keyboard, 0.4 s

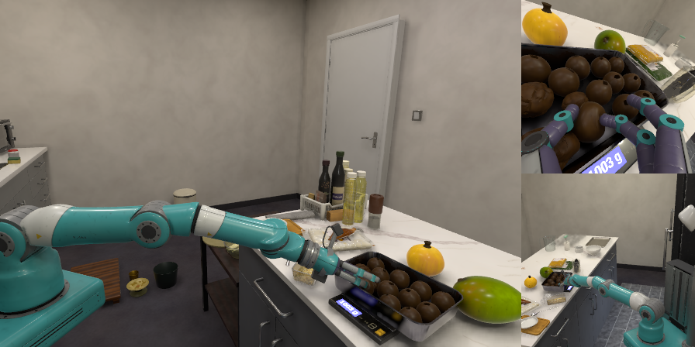R 240 379 569, 92 36 -16, 0 -41 -91, 39, tips 0 -41 121, 10 28 123, -10 -4 115. Camera 450, 0 24 97, 100 -1 0

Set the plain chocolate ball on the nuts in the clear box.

> r14 x2 thumb 0 1 1
